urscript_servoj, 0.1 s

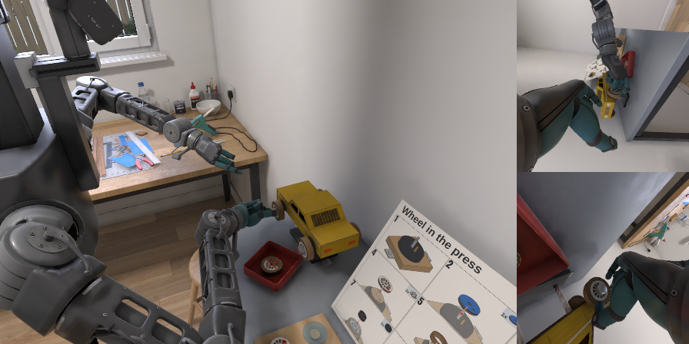R joints 49 36 -80 121 -10 -51 -44, 534 10 86, 100 -1 1, 1 87 -50, 32, tips 15 15 108, 16 79 109, 6 43 74, -10 40 66. L joints 130 83 -146 134 90 -6 -61, 477 190 144, 76 -18 -62, 2 97 -25, 49, tips 15 -3 125, 15 -90 126, 6 -44 74, -10 -41 66. Torso joints 373. Camera 247 -713 692, 28 81 -52, 93 -35 -5
servoj([0.8579, 0.6288, -1.3936, 2.1037, -0.1821, -0.8948, -0.7628]) # right
rq_move(171) # right
set_thumb([0.015, 0.015, 0.108]) # right
set_index([0.016, 0.079, 0.109]) # right
set_middle([0.006, 0.043, 0.074]) # right
set_ring([-0.010, 0.040, 0.066]) # right
servoj([2.2726, 1.4568, -2.5491, 2.3441, 1.5706, -0.1014, -1.0627]) # left
rq_move(125) # left
set_thumb([0.015, -0.003, 0.125]) # left
set_index([0.015, -0.090, 0.126]) # left
set_middle([0.006, -0.044, 0.074]) # left
set_ring([-0.010, -0.041, 0.066]) # left
set_torso([0.373])

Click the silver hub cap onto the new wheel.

servoj([0.8324, 0.6417, -1.4001, 2.1546, -0.2101, -0.9305, -0.7594]) # right
set_thumb([0.016, 0.015, 0.108]) # right
set_middle([0.007, 0.043, 0.074]) # right
servoj([2.2727, 1.4576, -2.5493, 2.3447, 1.5703, -0.1019, -1.0627]) # left
set_thumb([0.015, -0.003, 0.124]) # left
set_index([0.014, -0.090, 0.126]) # left
